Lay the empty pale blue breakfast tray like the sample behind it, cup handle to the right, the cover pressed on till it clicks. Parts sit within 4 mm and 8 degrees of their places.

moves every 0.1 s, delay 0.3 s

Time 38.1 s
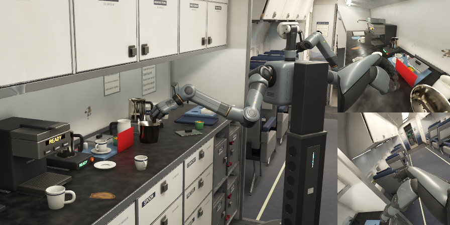C512 R700549980421539547552503585096t517487622i529606623m506607625r482607621e786594940 L488622796451577542566501576015t517469623i525437624m506437624r486458557e611624796

L517500552501510500500e506506505
L515500553501510499500
L513500553500510499500
L512500553500510500500
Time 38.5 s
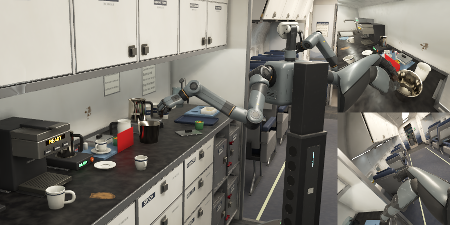C512 R700549980421539547552503585096t517487622i529606623m506607625r482607621e786594940 L496621817457577548575501566015t517469623i525437624m506437624r486457556e615627797

L511500553500510500500
L509500553500510500500e488502507
L508500553500509500500e485501507
L507499554501509500500e483501510
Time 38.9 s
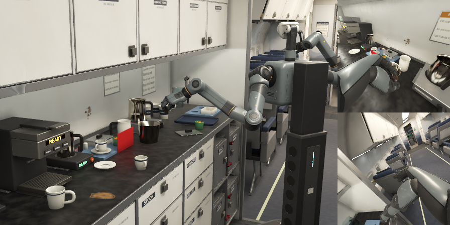C512 R700549980421539547552503585096t517487622i529606623m506607625r482607621e786594940 L502621840465577554584501554015t517469623i525437624m506437624r486457556e613630800

L507500554501510500500
L507500553500510500500
L508500553500509500500
L511499553500509500500
